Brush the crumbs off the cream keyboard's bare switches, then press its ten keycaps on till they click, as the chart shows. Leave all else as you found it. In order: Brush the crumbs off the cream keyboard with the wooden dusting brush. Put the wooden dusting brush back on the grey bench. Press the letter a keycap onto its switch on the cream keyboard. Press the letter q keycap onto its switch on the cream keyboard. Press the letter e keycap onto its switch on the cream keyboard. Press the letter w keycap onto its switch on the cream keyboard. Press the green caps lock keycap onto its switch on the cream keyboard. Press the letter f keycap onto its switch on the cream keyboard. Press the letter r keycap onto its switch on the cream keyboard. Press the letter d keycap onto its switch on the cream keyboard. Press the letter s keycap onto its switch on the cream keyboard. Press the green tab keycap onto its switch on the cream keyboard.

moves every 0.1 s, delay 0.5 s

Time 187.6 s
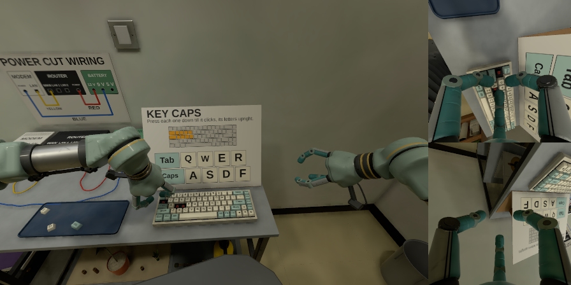C537 R571596344457571556416446504056t500464647i531518647m469518646e627595263 L448609334501595532447473580022t500519633i517490632m484490633e380548284

L408505483478441480500e482498464
L410511484475447480500e489498476
L416515485476454482500e493502483
L432515487481466487500
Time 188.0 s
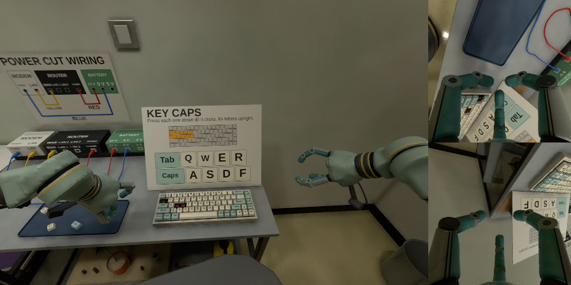C537 R571596344457571556416446504056t500464647i531518647m469518646e628595263 L424607329493590544409476533022t500519633i517490632m484490633e368553269

L450512490488477492500
L471508493494487496500
hold
hold
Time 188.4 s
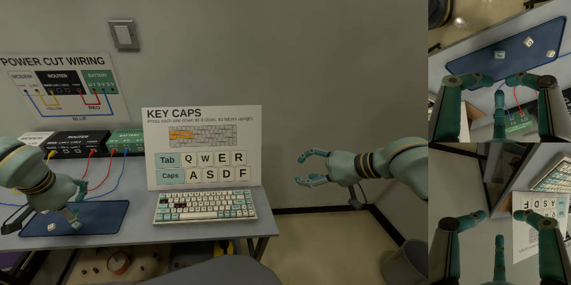C537 R571596344457571556416446504056t500464647i531518647m469518646e627595263 L392610324492599515405498467022t500519633i517490632m484490633e360554254

L499499499
L499499499
hold
L500500499
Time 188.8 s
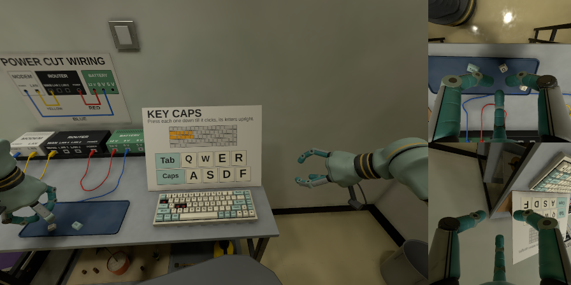C537 R571597344457571556416446504056t500464647i531518647m469518646e628595263 L378614321500600500416500445022t500519633i517490632m484490633e359556252

L500504499
L501511499
L500523498
L500532498
L500533498
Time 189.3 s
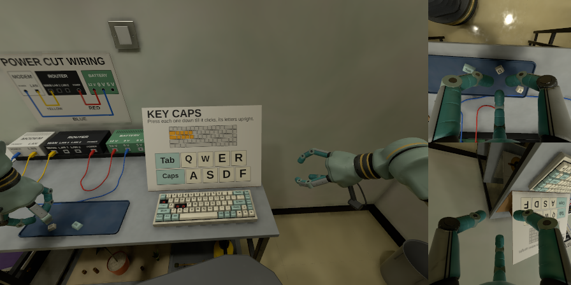C537 R571597344457571556416446504056t500464647i531518647m469518646e627595263 L376615321500600500418500443022t500519633i517490632m484490633e359556252

L500527498
L500517498
hold
L501502499
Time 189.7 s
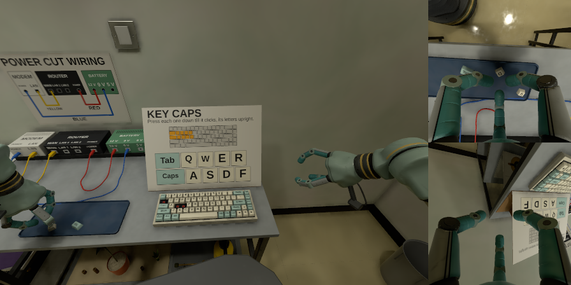C537 R571597344457571556416446504056t500464647i531518647m469518646e627595263 L376619320500600500418500443022t500519633i517490632m484490633e359557252

Lt500495500i497502500m503502500
Lt500494500i496503500m504503500
Lt500495500m504503500
Lt500495500i496502500m504503500
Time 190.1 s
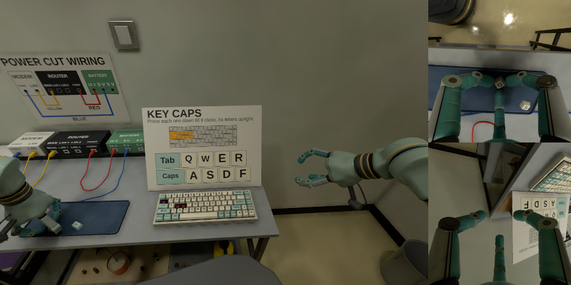C537 R571597344457571556416446504056t500464647i531518647m469518646e627595263 L376628320500600500418500443022t500519633i517490632m484490633e360563252

Lt500499498i498501498m502501498
Li497501498m503501498
Lm503501497
Lt500499499
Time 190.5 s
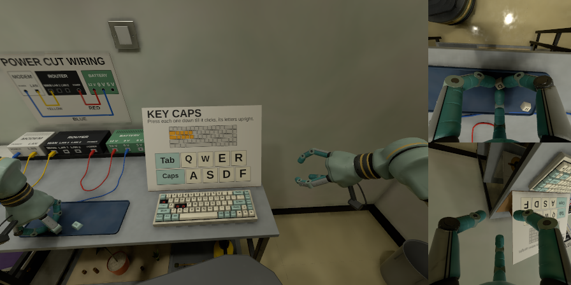C537 R571597344457571556416446504056t500464647i531518647m469518646e627595263 L376628320500600500418500443015t500514633i514492633m486492633e360563252

hold
hold
L502491499
L506481500500501500500
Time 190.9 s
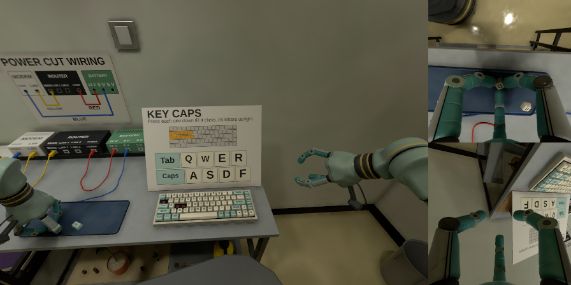C537 R571597344457571556416446504056t500464647i531518647m469518646e627595263 L376628320500600500417500443015t500514632i514492633m486492633e360563252

L517465502500503500500
L530453504500505500500
L548455507500508500500
L563463509500510500500
L575478511499512500500
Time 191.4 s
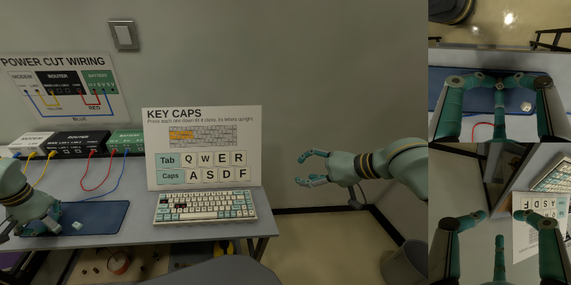C537 R571597344457571556416446504056t500464647i531518647m469518646e627595263 L377627320500600500417500444015t500515632i514492633m486492633e360562252

L580488512499513500500
L582495512500515500500
L583497512500516500500
L583498511500516500500
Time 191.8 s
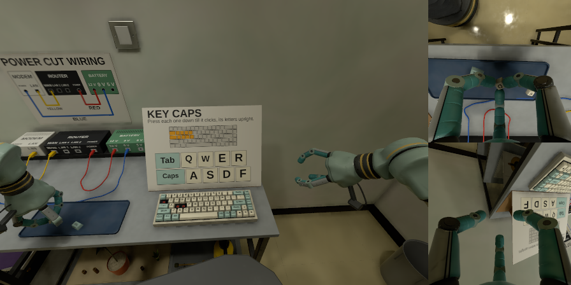C537 R571597344457571556416446504056t500464647i531518647m469518646e627595263 L386615322500600500415500448015t500515632i514492633m486492633e361556257

L584499511500516500500
L583499512500516499500
L583500512500516499500
L583501512500515499500
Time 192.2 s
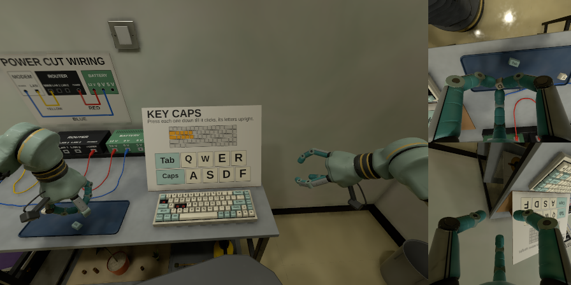C537 R571597344457571556416446504056t500464647i531518647m469518646e627595263 L407611325500600500409499459015t500515632i514492633m486492633e367556267

L583503511500513499500
L580509510501512500500
L574515509501510500500
L558518507501507500500
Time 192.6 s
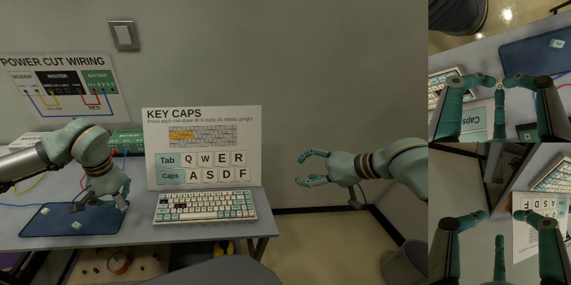C537 R571597344457571556416446504056t500464647i531518647m469518646e627595263 L432611328499600500403499475015t500515632i514492633m486492633e379556283

L541517505
L523512502500502499500
hold
hold
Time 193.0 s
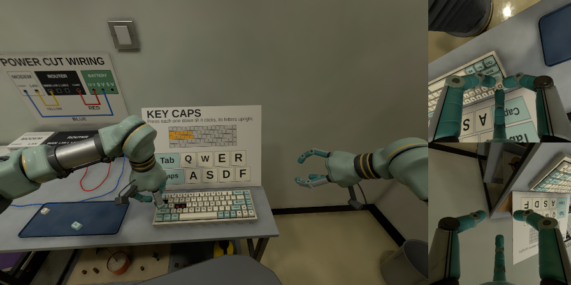C537 R571597344457571556416446504056t500464647i531518647m469518646e627595262 L461613332499600499400499491015t500515632i514492633m486492633e402558299

hold
hold
L499501499
L499504498
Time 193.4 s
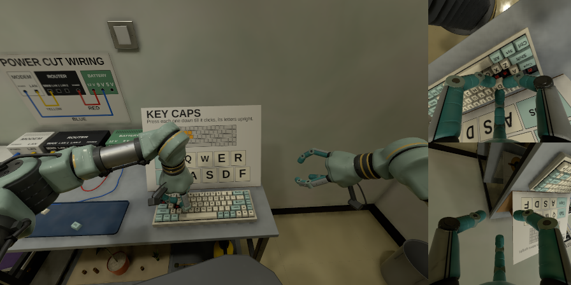C537 R570597344457571556416446504056t500464647i531518647m469518646e627595262 L474618333499600499400499496015t500515632i514492633m486492633e411561303

L499507498
L499507498
L499506499
L499504499m502501499
Lt500499500i499500499m501500499
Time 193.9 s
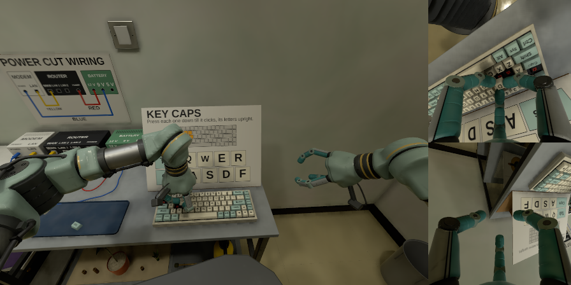C537 R570597344457571556416446504056t500464647i531518647m469518646e627595263 L474618333500600500400500496015t500515632i514492633m486492633e411562303

Lt500501500i501500500m499500500
Lt500503500i502499500m498499500
hold
hold
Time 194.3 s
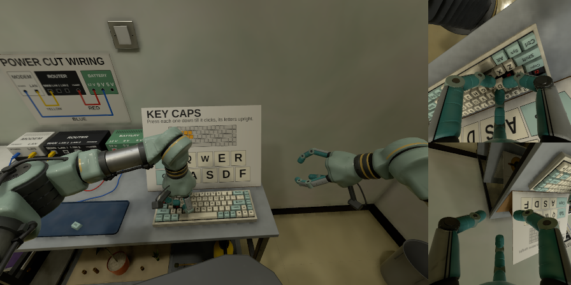C537 R570597344457571556416446504056t500464647i531518647m469518646e627595263 L474621333500600500400500496015t500515632i514492633m486492633e411563303

hold
L499497499
L499495499t500496500i496502500m504502500
L499494499t500495500i495502500
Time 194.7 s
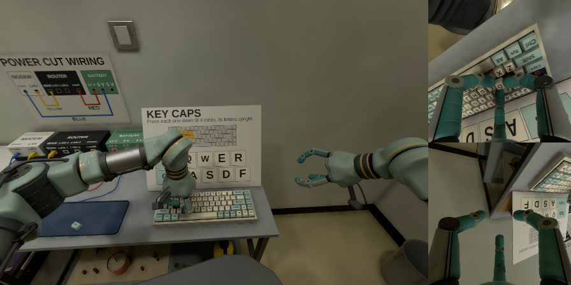C537 R570597344457571556416446504056t500464647i531518647m469518646e627595263 L474621333500600500400500496018t500516632i515492633m485492633e411564303

L499494499t500495500i495502500m505502500
Lt500496500i495503500m505503500
L499498499t500496500i495503500m504503500
L499501499t500496501i495503500m505503500
L499503499t500496500i495503499m505503499
